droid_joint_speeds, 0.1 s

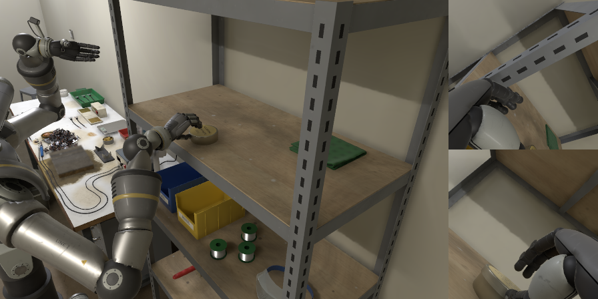R joints 49 59 -22 128 -146 54 -136, 550 -222 1415, 78 19 -59, 57 14 81, 22, tips 13 22 104, 18 57 105, 3 57 105, -11 57 102, -23 58 92. L joints 78 43 -4 126 78 -90 136, 393 159 1611, 29 -95 8, -92 -26 29, 81, tips 13 10 103, 18 -89 104, 3 -89 105, -11 -90 102, -24 -88 86. Torso joints 373. Camera 83 -1015 1848, 52 70 -48, 80 -60 0

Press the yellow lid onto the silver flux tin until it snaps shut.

[0.01, -0.01, -0.01, -0.01, 0.00, 0.00, 0.00, 0.72, 0.000, 0.000, 0.000, 0.000, 0.000, 0.000, 0.000, 0.000, 0.000, 0.000, 0.000, 0.000, 0.000, 0.000, 0.000, 0.00, 0.00, 0.00, 0.00, 0.00, 0.00, 0.00, 0.00, 0.000, 0.000, 0.000, 0.000, 0.000, 0.000, 0.000, 0.000, 0.000, 0.000, 0.000, 0.000, 0.000, 0.000, 0.000, 0.000]
